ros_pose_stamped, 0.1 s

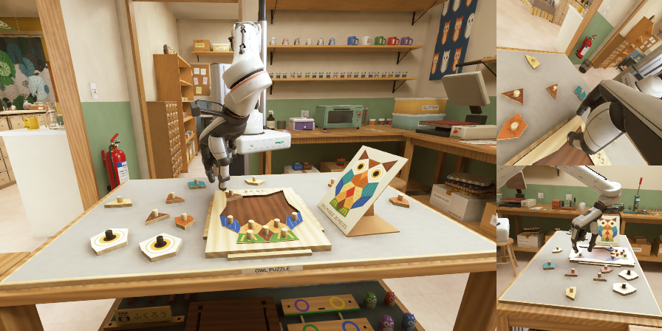R 524 -354 903, -2 1 -100, -100 -8 2, 28, tips 21 32 177, 22 99 178, 9 62 100, -14 58 89, -31 57 81. Base. Camera 1107 -564 1119, -85 45 -27, 48 88 -1
pose: {position: {x: 0.5244, y: -0.3536, z: 0.9033}, orientation: {x: 0.734, y: -0.679, z: -0.009, w: 0.002}}
gripper: {position: 0.0275}
thumb: {thumb_x: 0.0213, thumb_y: 0.0318, thumb_z: 0.1768}
index: {index_x: 0.0216, index_y: 0.0993, index_z: 0.1781}
middle: {middle_x: 0.0091, middle_y: 0.0618, middle_z: 0.0995}
ring: {ring_x: -0.0144, ring_y: 0.0579, ring_z: 0.0887}
little: {little_x: -0.0312, little_y: 0.0572, little_z: 0.0807}
base: {forward: 0.0000, left: 0.0000, turn_left: 0.000}

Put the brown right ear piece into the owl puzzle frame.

pose: {position: {x: 0.5251, y: -0.4021, z: 0.9035}, orientation: {x: 0.828, y: -0.560, z: -0.006, w: 0.007}}
gripper: {position: 0.0255}
thumb: {thumb_x: 0.0219, thumb_y: 0.0333, thumb_z: 0.1768}
index: {index_x: 0.0214, index_y: 0.0999, index_z: 0.1787}
middle: {middle_x: 0.0091, middle_y: 0.0618, middle_z: 0.1024}
ring: {ring_x: -0.0144, ring_y: 0.0579, ring_z: 0.0917}
little: {little_x: -0.0308, little_y: 0.0568, little_z: 0.0824}
base: {forward: -0.0001, left: 0.0000, turn_left: 0.000}
